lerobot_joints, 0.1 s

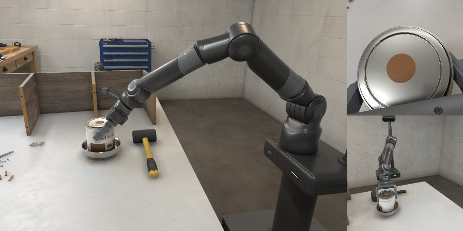R joints -13 48 -32 84 -108 -19 -56, 860 -105 99, 69 -9 -72, -13 -99 0, 110. Camera 786 919 535, -20 -92 -35, -98 20 3
{"j1.pos": -12.6, "j2.pos": 48.3, "j3.pos": -31.5, "j4.pos": 83.5, "j5.pos": -107.8, "j6.pos": -18.9, "j7.pos": -56.4, "grip.pos": 100}

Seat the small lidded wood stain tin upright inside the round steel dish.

{"j1.pos": -12.8, "j2.pos": 47.6, "j3.pos": -31.6, "j4.pos": 84.2, "j5.pos": -107.8, "j6.pos": -18.8, "j7.pos": -56.5, "grip.pos": 100}
